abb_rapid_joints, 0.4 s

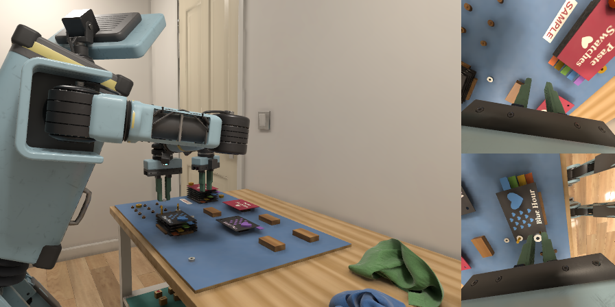R joints 107 9 -92 115 82 -90 17, 332 29 104, 0 0 -100, -100 2 0, 15. L joints 111 29 -96 88 88 -82 -10, 543 146 88, 0 1 -100, 93 36 0, 28. Torso joints 427. Base. Camera -22 -947 358, 52 85 -11, 85 -53 1
T_ROB_R: MoveAbsJ [106.9,8.9,-92.1,114.9,81.7,-90.4,17.3], vmax, fine, tool0;
T_ROB_R: g_MoveTo 14.7;
T_ROB_L: MoveAbsJ [111.4,29.4,-96.5,88.1,87.6,-82.4,-10.0], vmax, fine, tool0;
T_ROB_L: g_MoveTo 28.0;
Set_torso [426.8];
Set_base [0.0,0.0,0.0];

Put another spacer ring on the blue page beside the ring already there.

T_ROB_R: MoveAbsJ [106.0,5.2,-92.5,111.8,80.8,-90.0,17.9], vmax, fine, tool0;
T_ROB_R: g_MoveTo 0.0;
T_ROB_L: MoveAbsJ [111.4,29.5,-96.5,88.4,87.4,-82.3,-9.7], vmax, fine, tool0;
